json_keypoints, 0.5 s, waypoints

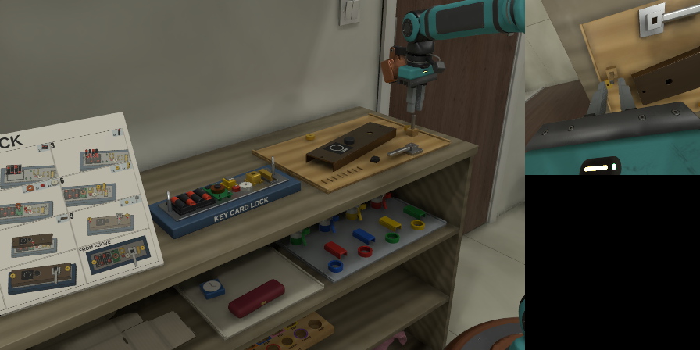R 552 -353 93, 0 0 -100, 32 95 0, 21. Base. Camera 32 1051 592, 54 -72 -43, -81 -59 -4
{"arm": {"points": [551.7, -353.3, 213.3, 545.2, -372.5, 93.3, 558.1, -333.8, 93.4]}, "base": [0.0, 0.0, 0.000]}

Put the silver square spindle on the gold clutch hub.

{"arm": {"points": [552.5, -354.5, 180.2, 546.5, -373.7, 60.1, 558.4, -334.7, 60.2]}, "base": [0.0, -0.2, 0.000]}
